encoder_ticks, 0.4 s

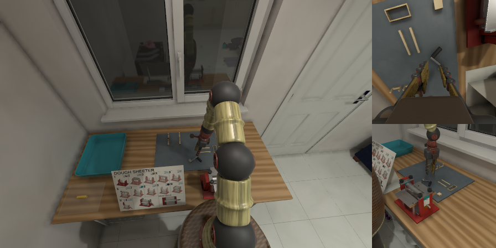R joints 27 45 16 99 27 22 71, 548 -206 113, 7 15 -99, -84 55 3, 31. Torso joints 383. Base. Camera 50 151 1094, 60 -31 -74, -46 -89 0
2351,2557,2234,3178,2359,2297,2857,31,383,0,0,2048

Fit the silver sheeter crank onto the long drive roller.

2317,2584,2187,3218,2152,2239,3448,31,383,0,0,2048
